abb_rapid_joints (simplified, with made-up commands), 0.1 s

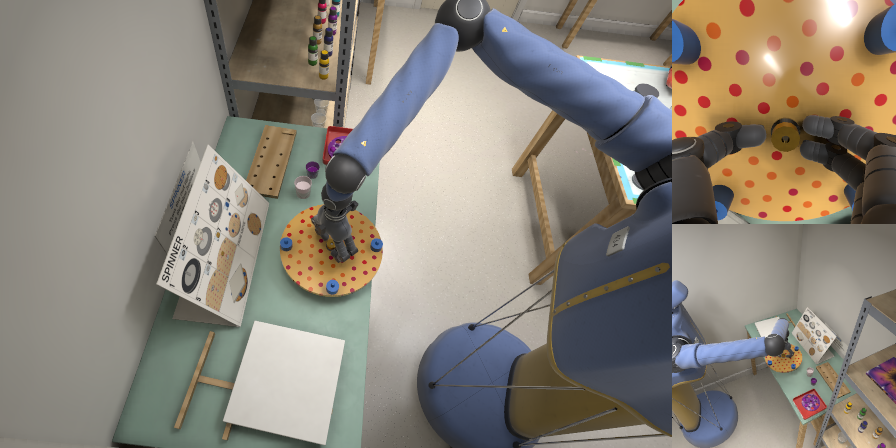R joints 103 15 -120 97 -62 9 20, 759 8 64, 0 0 -100, -88 48 0, 37, tips 0 -31 159, 15 29 160, -15 29 160. Torso joints 699. Base. Camera 599 550 1114, 14 -50 -85, -93 -37 6
MoveAbsJ [103.5,14.8,-120.3,97.2,-62.3,9.3,19.7], v10, fine, tool0;
g_MoveTo 37.0;
Set_thumb [0.0,-30.6,158.8];
Set_index [15.2,28.8,159.6];
Set_middle [-15.2,29.0,159.8];
Set_torso [699.4];
Set_base [0.0,0.0,0.0];

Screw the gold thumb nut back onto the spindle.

MoveAbsJ [105.9,13.4,-124.0,97.7,-58.4,11.0,-4.6], v150, fine, tool0;
g_MoveTo 36.2;
Set_thumb [0.0,-30.5,158.8];
Set_index [15.2,29.1,159.5];
Set_middle [-15.2,28.8,159.8];
